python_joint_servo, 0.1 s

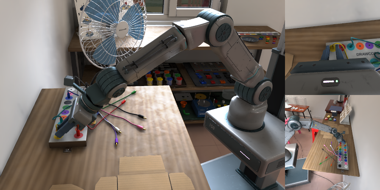R joints -4 39 -4 77 -32 24 47, 807 -32 47, 67 -23 -71, -34 -94 -1, 19. Torso joints 302. Camera 869 646 545, -38 -78 -50, -90 43 2
arm.servo_j([-0.072, 0.677, -0.063, 1.350, -0.558, 0.425, 0.815])
arm.gripper.move(0.019)
torso.move(0.302)

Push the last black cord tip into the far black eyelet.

arm.servo_j([-0.075, 0.656, -0.063, 1.364, -0.556, 0.433, 0.813])
